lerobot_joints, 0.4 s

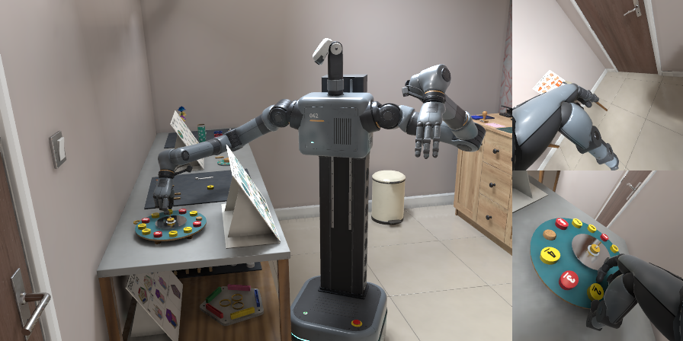R joints -14 60 18 94 76 -60 -25, 461 -586 31, -1 -1 -100, 98 19 -1, 21, tips 17 20 107, 26 72 109, 6 45 66, -13 42 59. L joints 13 75 24 127 77 -99 33, 476 375 357, 0 0 -100, -100 0 0, 96, tips 17 13 122, 29 -106 123, 6 -107 125, -18 -107 121. Torso joints 626. Base. Camera 1897 459 736, -87 -39 -30, -39 92 -5
{"right_j1.pos": -14.4, "right_j2.pos": 60.0, "right_j3.pos": 18.1, "right_j4.pos": 93.6, "right_j5.pos": 75.8, "right_j6.pos": -59.8, "right_j7.pos": -24.5, "right_grip.pos": 22, "right_thumb_x.pos": 16.6, "right_thumb_y.pos": 20.2, "right_thumb_z.pos": 107.1, "right_index_x.pos": 26.3, "right_index_y.pos": 71.9, "right_index_z.pos": 108.6, "right_middle_x.pos": 5.6, "right_middle_y.pos": 44.5, "right_middle_z.pos": 66.3, "right_ring_x.pos": -13.4, "right_ring_y.pos": 41.9, "right_ring_z.pos": 59.1, "left_j1.pos": 13.2, "left_j2.pos": 75.0, "left_j3.pos": 24.3, "left_j4.pos": 127.4, "left_j5.pos": 76.9, "left_j6.pos": -98.7, "left_j7.pos": 33.5, "left_grip.pos": 100, "left_thumb_x.pos": 16.8, "left_thumb_y.pos": 12.6, "left_thumb_z.pos": 122.0, "left_index_x.pos": 29.1, "left_index_y.pos": -106.0, "left_index_z.pos": 123.5, "left_middle_x.pos": 5.6, "left_middle_y.pos": -106.9, "left_middle_z.pos": 124.6, "left_ring_x.pos": -18.0, "left_ring_y.pos": -107.0, "left_ring_z.pos": 121.0, "t1.pos": 625.6, "forward.pos": 0.0, "left.pos": 0.0, "turn_left.pos": 0.0}

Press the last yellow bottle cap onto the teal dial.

{"right_j1.pos": -15.3, "right_j2.pos": 60.6, "right_j3.pos": 19.5, "right_j4.pos": 94.8, "right_j5.pos": 76.2, "right_j6.pos": -60.7, "right_j7.pos": -23.9, "right_grip.pos": 25, "right_thumb_x.pos": 17.6, "right_thumb_y.pos": 17.4, "right_thumb_z.pos": 107.2, "right_index_x.pos": 26.4, "right_index_y.pos": 74.6, "right_index_z.pos": 108.6, "right_middle_x.pos": 5.6, "right_middle_y.pos": 43.9, "right_middle_z.pos": 73.6, "right_ring_x.pos": -13.3, "right_ring_y.pos": 39.9, "right_ring_z.pos": 66.0, "left_j1.pos": 13.1, "left_j2.pos": 74.9, "left_j3.pos": 24.4, "left_j4.pos": 127.4, "left_j5.pos": 76.8, "left_j6.pos": -98.7, "left_j7.pos": 33.5, "left_grip.pos": 100, "left_thumb_x.pos": 16.8, "left_thumb_y.pos": 12.6, "left_thumb_z.pos": 122.0, "left_index_x.pos": 29.1, "left_index_y.pos": -106.0, "left_index_z.pos": 123.5, "left_middle_x.pos": 5.6, "left_middle_y.pos": -106.9, "left_middle_z.pos": 124.6, "left_ring_x.pos": -18.0, "left_ring_y.pos": -107.0, "left_ring_z.pos": 121.0, "t1.pos": 625.7, "forward.pos": 0.0, "left.pos": 0.0, "turn_left.pos": 0.0}
